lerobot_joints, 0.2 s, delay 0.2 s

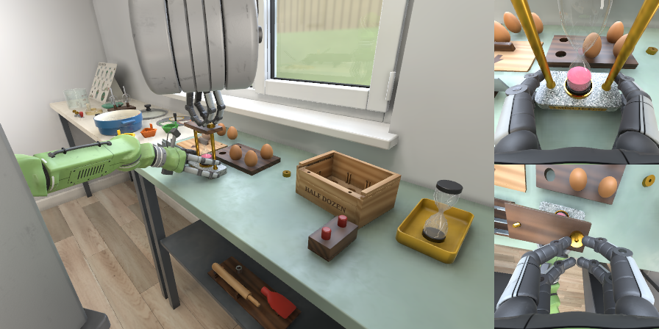R joints -25 -5 77 36 128 137 -98, 499 -5 181, 1 0 -100, -32 -95 0, 14, tips 18 -14 146, 18 16 146, -18 8 144, -18 -9 144. L joints -9 -10 -3 94 60 -31 38, 532 39 30, 77 -47 -42, -52 -85 0, 102, tips 18 63 149, 18 -55 151, -18 -72 146, -18 79 143. Torso joints 825. Base. Camera -190 -322 390, 87 25 -43, 26 -96 -4
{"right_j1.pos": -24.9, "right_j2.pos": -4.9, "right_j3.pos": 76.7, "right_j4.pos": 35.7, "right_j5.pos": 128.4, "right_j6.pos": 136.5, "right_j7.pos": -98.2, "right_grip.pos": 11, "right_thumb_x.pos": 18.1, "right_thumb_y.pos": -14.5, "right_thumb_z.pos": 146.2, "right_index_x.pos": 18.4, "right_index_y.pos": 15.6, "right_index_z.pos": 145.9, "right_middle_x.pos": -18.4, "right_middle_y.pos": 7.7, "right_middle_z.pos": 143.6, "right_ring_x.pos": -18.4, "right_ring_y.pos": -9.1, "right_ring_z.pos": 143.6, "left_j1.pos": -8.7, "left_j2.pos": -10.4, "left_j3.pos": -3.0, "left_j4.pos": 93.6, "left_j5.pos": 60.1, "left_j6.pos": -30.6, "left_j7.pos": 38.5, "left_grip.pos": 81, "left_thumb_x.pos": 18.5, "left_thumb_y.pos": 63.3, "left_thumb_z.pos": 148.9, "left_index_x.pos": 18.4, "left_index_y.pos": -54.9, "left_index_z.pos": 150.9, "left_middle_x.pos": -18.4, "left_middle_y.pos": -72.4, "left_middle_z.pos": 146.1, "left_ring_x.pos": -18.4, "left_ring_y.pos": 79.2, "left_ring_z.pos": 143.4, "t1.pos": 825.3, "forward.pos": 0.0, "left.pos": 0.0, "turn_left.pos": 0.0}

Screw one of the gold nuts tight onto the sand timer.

{"right_j1.pos": -25.4, "right_j2.pos": 2.2, "right_j3.pos": 63.8, "right_j4.pos": 44.4, "right_j5.pos": 124.2, "right_j6.pos": 142.4, "right_j7.pos": -47.4, "right_grip.pos": 0, "right_thumb_x.pos": 18.1, "right_thumb_y.pos": -7.2, "right_thumb_z.pos": 144.1, "right_index_x.pos": 18.4, "right_index_y.pos": 4.6, "right_index_z.pos": 142.9, "right_middle_x.pos": -18.4, "right_middle_y.pos": 3.3, "right_middle_z.pos": 142.6, "right_ring_x.pos": -18.4, "right_ring_y.pos": -5.0, "right_ring_z.pos": 142.6, "left_j1.pos": -8.6, "left_j2.pos": -10.4, "left_j3.pos": -3.0, "left_j4.pos": 93.7, "left_j5.pos": 60.3, "left_j6.pos": -30.7, "left_j7.pos": 38.3, "left_grip.pos": 69, "left_thumb_x.pos": 18.5, "left_thumb_y.pos": 59.7, "left_thumb_z.pos": 149.9, "left_index_x.pos": 18.4, "left_index_y.pos": -38.9, "left_index_z.pos": 151.9, "left_middle_x.pos": -18.4, "left_middle_y.pos": -50.5, "left_middle_z.pos": 151.2, "left_ring_x.pos": -18.4, "left_ring_y.pos": 50.2, "left_ring_z.pos": 151.4, "t1.pos": 825.1, "forward.pos": 0.0, "left.pos": 0.1, "turn_left.pos": 0.0}
